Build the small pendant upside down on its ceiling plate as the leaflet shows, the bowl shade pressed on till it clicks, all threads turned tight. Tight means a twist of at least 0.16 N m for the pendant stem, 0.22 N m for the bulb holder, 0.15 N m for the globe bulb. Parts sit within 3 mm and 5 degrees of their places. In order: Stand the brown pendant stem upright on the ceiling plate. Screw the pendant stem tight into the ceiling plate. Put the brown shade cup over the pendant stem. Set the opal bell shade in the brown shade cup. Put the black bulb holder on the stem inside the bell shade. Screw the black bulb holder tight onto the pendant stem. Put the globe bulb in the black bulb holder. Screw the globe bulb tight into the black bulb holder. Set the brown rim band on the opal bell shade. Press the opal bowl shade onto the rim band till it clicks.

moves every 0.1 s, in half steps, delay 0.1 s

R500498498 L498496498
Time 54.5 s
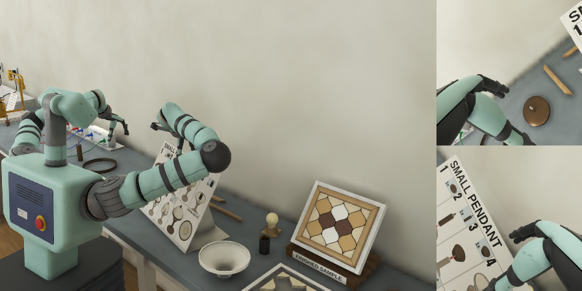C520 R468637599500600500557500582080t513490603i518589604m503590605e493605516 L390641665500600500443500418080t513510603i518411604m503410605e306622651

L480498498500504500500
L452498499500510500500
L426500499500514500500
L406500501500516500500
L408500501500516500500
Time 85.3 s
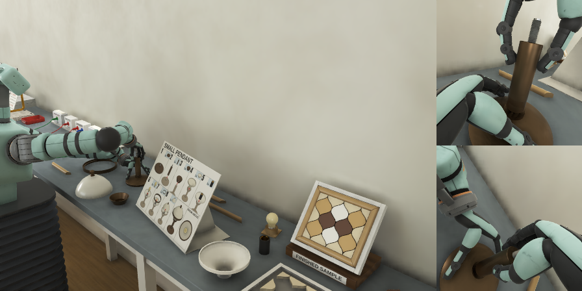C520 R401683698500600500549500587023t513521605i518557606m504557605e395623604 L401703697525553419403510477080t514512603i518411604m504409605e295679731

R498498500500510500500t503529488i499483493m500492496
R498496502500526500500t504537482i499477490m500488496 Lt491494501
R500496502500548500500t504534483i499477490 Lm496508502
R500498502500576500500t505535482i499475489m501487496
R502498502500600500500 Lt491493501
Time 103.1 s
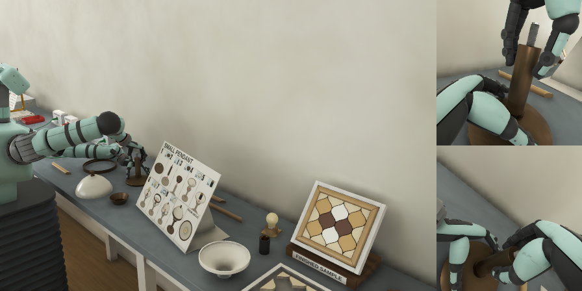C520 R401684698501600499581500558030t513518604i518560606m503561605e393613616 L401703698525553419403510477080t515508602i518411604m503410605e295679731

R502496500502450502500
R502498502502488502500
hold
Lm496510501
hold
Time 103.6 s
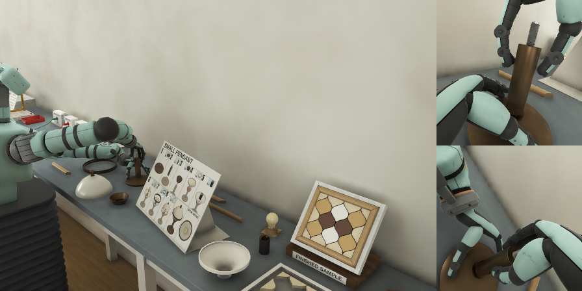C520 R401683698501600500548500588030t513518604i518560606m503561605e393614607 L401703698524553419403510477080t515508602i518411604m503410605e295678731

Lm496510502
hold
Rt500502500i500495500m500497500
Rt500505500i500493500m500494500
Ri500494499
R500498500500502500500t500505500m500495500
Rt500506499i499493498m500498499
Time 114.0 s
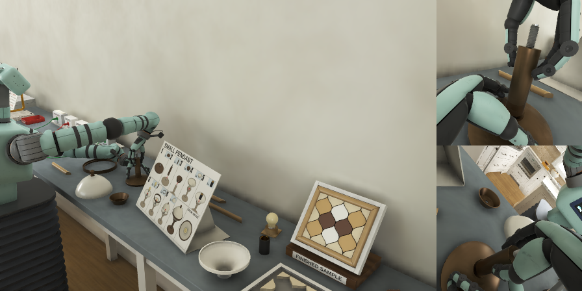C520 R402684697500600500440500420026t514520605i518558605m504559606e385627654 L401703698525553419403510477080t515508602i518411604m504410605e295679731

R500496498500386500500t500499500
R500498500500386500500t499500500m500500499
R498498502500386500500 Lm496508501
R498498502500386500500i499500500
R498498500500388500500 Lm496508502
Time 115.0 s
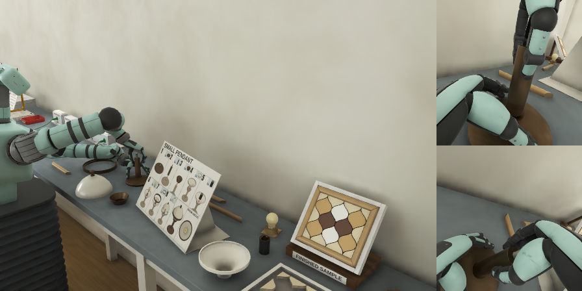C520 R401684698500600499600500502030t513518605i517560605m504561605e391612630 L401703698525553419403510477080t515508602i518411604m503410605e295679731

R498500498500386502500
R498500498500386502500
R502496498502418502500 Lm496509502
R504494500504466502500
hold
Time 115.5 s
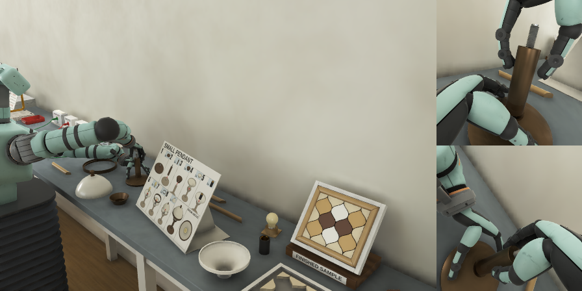C520 R401684698501600499551500586030t513518605i517560605m504561605e394615608 L401703698525553419403510477080t515508602i518411604m503410605e295679731

hold
hold
hold
hold
R498500502t500503500i500497500m500498500 Lm496508501
Rt500505500i500495500m500495500
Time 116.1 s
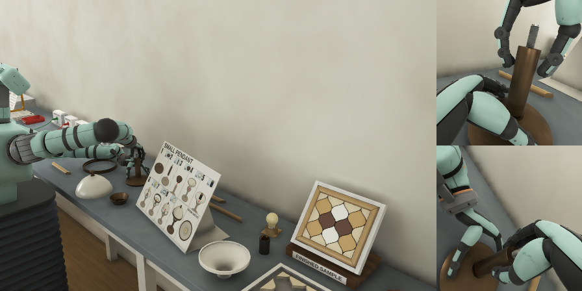C520 R401684698500600500549500587030t513518605i517560605m504561605e394615607 L401703698525553419403510477080t515508602i518411604m503410606e295679731

Ri500494500
R500498500500502500500t499500500i500495500m500495500
R500498500500506500500t500507499i500496499m500499500
R500498500500510500500t501520494i500488496m500495498
R498498500500526500500t503532487i499481492m500492496 Lm495508500
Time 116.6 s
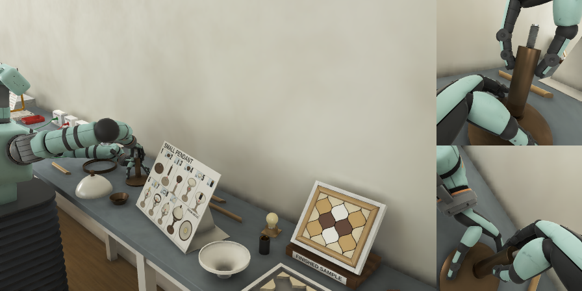C520 R401684698500600500551500586022t513521605i518555606m504556605e394616607 L401703698525553419403510477080t515508602i518411604m503410606e295679731

R498498500500548500500t503532486i499481492m500491496
R500498502498576500500t504532486i499480492m500490496
R502498502498600500500t504530487
R502498502500610498500 Lm496509501
R502498502500612498500t504528489i498482493m501491497 Lt496498500
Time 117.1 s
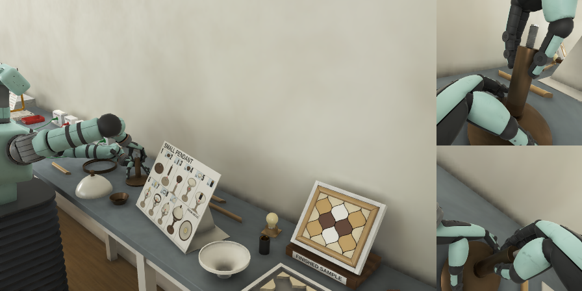C520 R401684698499600500594501535018t512523604i519554605m503555605e394614618 L401703697524553419403510477080t515508602i518411604m503410605e295679731

R502498502500612498500t504524491i498485495m501493498 Lt495498500
R502498500498612500500t504521493i498488496m500494498 Lm496509502
R502498500498610500500t504519494i498489496m500495498
R502498500498610500500t504516495i498491497m500496498
R500498498500610500500t504514496i499492498m500496499 Lt496498500
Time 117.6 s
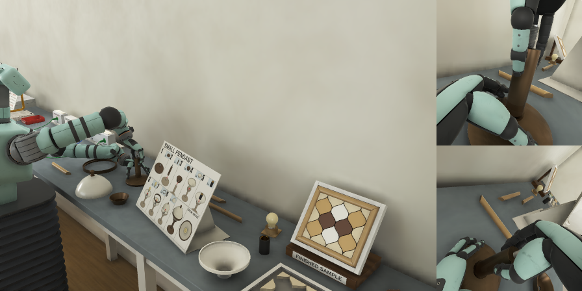C520 R402684698500600500575500434019t512523604i518554605m503555605e388614642 L401703698525553419403510477080t515508602i518411604m503410605e295679731

R500498498500610500500 Lt495497500
R500498498500612500500t503517495i500488496m500495498
R500498498500612500500t503519494i499486495m501494497 Lt495497500
R500498498500610500500t503520494 Lm497509501
R498498498502610500500t503521493i499485495m501493498
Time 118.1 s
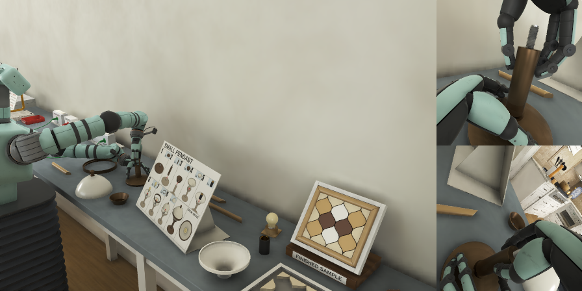C520 R402684697500600500477500403019t513523604i518555605m503556605e384622654 L401703698525553419403510477080t515508602i518411604m503410605e295679731

R498498498502610500500t503522492i499484494m500492497e520550478
R498498498500602500500t503522492i499483494
R500498498500562500500
hold
R498498500502502500500
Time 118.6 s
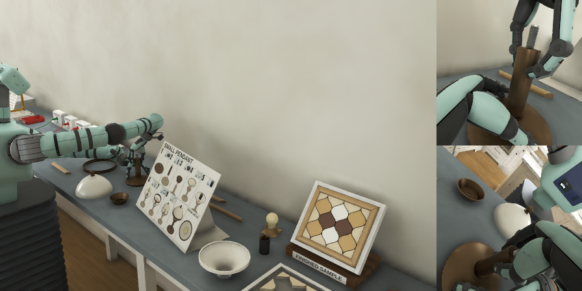C520 R402684697500600499413500450019t513524604i517555605m503556605e389633648 L401703698525553419403510477080t515508602i518411604m504410605e295679731

hold
Rt502520493i500484495m501493498
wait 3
Rt501519494i499485495
Rt501518494i499486495
Rt501517494
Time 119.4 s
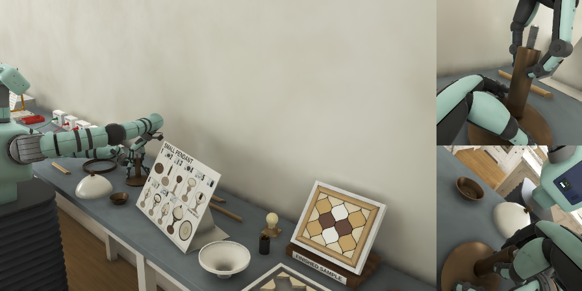C520 R402684697500600500413500450019t514524604i518555606m503556605e389633648 L401703698525553419403510477080t515508602i518411604m504410605e295679731

Rt501517495m501494498
hold
Rt501518494m501493498
hold
hold
Lm496509502
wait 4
Lm496510501
hold
Rt501512496i499490497m500496498
R500498500500498500500t500503500i500498500m500499500
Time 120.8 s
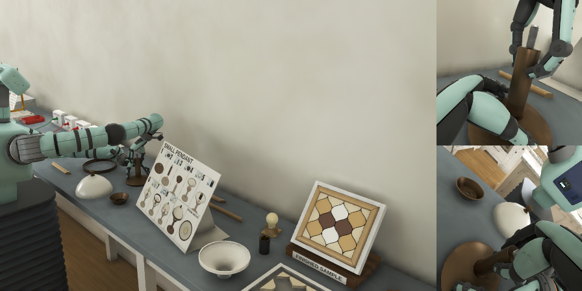C520 R402684697500600500413500450019t514523604i518555605m504556605e389633648 L401703698525553419403510477080t515508602i518411604m503410605e295679731

R500498500500492500500t500499500i500501500m500501500
R498498500500482500500t500498500i500501500m500501500
R498498500500464500500t500498500i500501500m500502500
R500498500500428498500t500498500i500502500m500502500
R500498500500398498500t500497500i500503500m500504500
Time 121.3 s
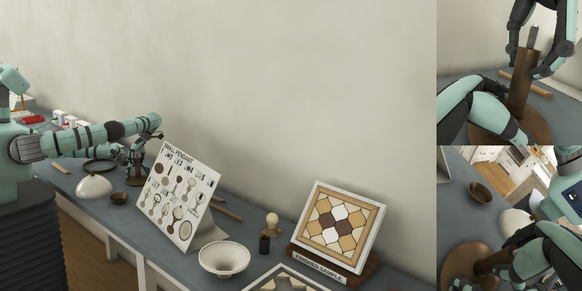C520 R402684697500600500427500431024t514521605i518558606m503558606e387631651 L401703698525553419403510477080t515508602i518411604m504410605e295679731

R498496500500388500500i500503500 Lm496509500
R498498500500386500500m500502500e496466498
R498498500500386500500t499499500
R500496500500386500500m500499500
R498496500500386500500
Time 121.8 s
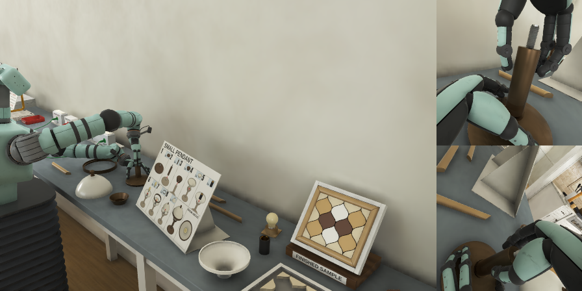C520 R402684698500600500527500404030t513518605i518561606m503561606e385619652 L401703698524553419403510477080t515508602i518411604m504410605e295679731

R496498500500386500500e519478450 Lm496509502
R498498502500386500500i499499500
R498498500500388500500 Lm496510502
R496498498500388500500
R496498500500388502500
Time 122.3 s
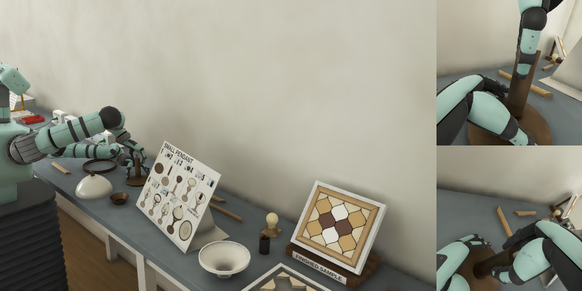C520 R402684698500600500598500482030t513518605i518560606m503561606e390612637 L401703698525553419403510477080t515508602i518411604m503410605e295679731

R498498500500386502500
R498498498502386502500
R498500496500386502500
R500498498502402502500
R502496500504446502500
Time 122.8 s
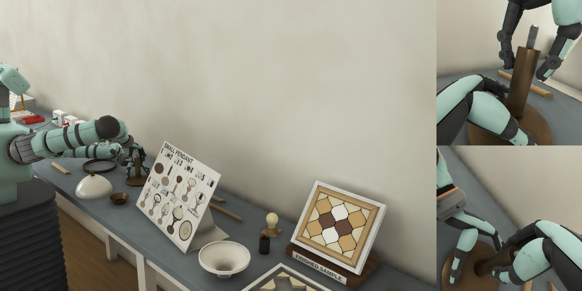C520 R401684698501600499561501580029t513518605i517560606m503560606e394614612 L401703698525553419403510477080t515508602i518411604m503410605e295679731

hold
hold
hold
hold
hold
hold
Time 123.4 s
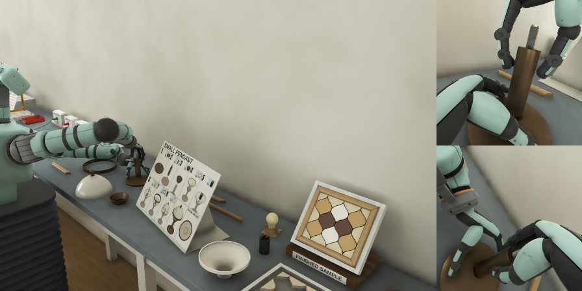C520 R401684698500600501549499587029t513518605i517560606m503560606e394615607 L401703698525553419403510477080t515508602i518411604m503410605e295679731

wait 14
Rt500505500i500492500m500494500
hold
Rt500505500m500494500
R498498500498502500500t500506499i500493498m500498499
R498500500498506500500t501519494i500485494m500495497
R498500500500510500500t503529488i499479491m500491496
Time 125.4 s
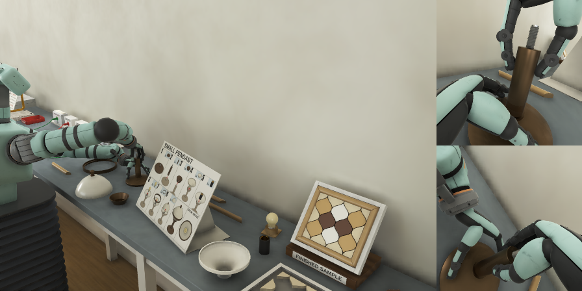C520 R401684698500600500549500587022t513521605i518555606m503556606e394615607 L401703698525553419403510477080t515508602i518411604m503410605e295679731

R498498500500526500500t503529488
R500498500500548500500t504530487i498479491m501490496
R500498500500576500500i499478491
R502498500500600500500t504529488
R502498500500610498500t502528489m501491497
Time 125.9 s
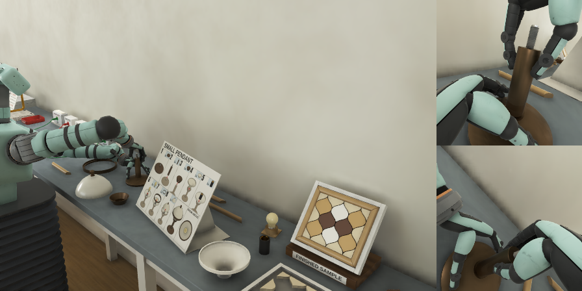C520 R401684698499600500578500562019t514523604i513555605m503555605e394615614 L401703698525553419403510477080t515508602i518411604m504410605e295679731

R500498500498612498500t501526489i504479492m501492497
R500498500498610500500t500524491i503480493m500493498
R500496500500610500500t499522492i502482494m500494498
R500498500498612498500t501520493i498486495
R500498500498610500500t501518494i499487496m501494498
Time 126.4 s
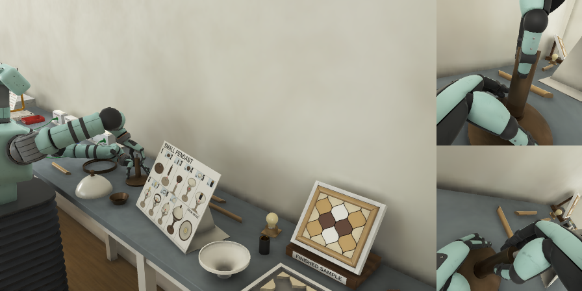C520 R402684698500600501592501462019t512522604i518553606m503555605e390613638 L401703698525553419403510477080t515508602i518411604m504410605e295679731

R500496498500608500500t502517495i499488496m501495498
R500496498500610500500t503516495i499488496
R498498498500610500500t503517495m500494498
R498498498500602500500t504518495i498487496e493540527
R498496498500570500500t505521493i498485494m500491497
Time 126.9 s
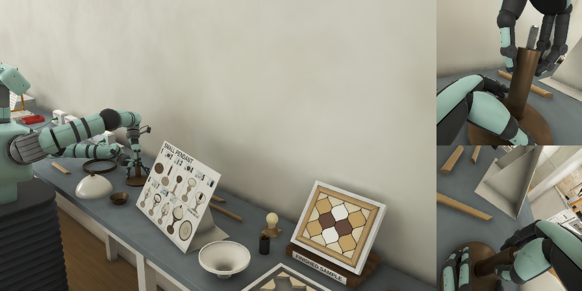C520 R402684698500600500510500400020t510523604i519554606m504556605e384620653 L401703698525553419403510477080t515508602i518411604m504411605e295679731

R496496500500538500500t507522492i498484494
R494498501500524500500t508521493
R494496501502522500500t509521493i498486495
R496496500502522500500 Lm495508501
R496496500500520502500t510521493
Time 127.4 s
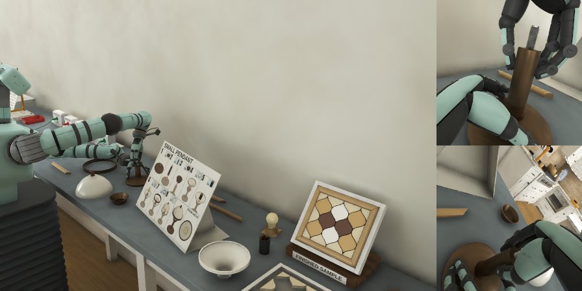C520 R402684697501600500466500406019t508523604i518553605m504556606e384624654 L401703698525553419403510477080t515509602i518411604m504411605e294679731

R494496503500520502500
R494496503502522500500t512520493i499487495
R494496501502522500500
R494496503500522502500
R494496503500522502500t503518494i498488495m500489495 Lm495507501
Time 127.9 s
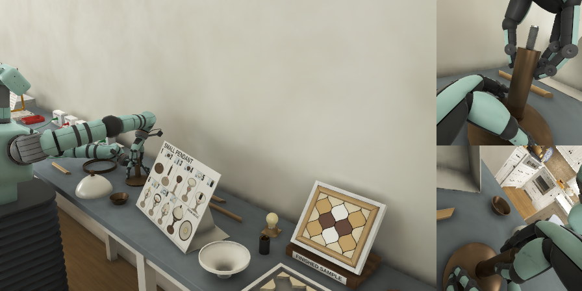C520 R402684697501600500447500415016t516525604i518551605m504557606e385626653 L401703698524553419403510477080t515509602i518411604m503411605e295679731

R492496505502522500500t496515495i499487495m500491497
R494496505502522500500t494510497m500492497
R496496504502520500500t494505498i499491496 Lm496506502
R496496504500520500500t494502499i499494498m500494498
R496496504500520500500t494501500m500492498 Lm497505502
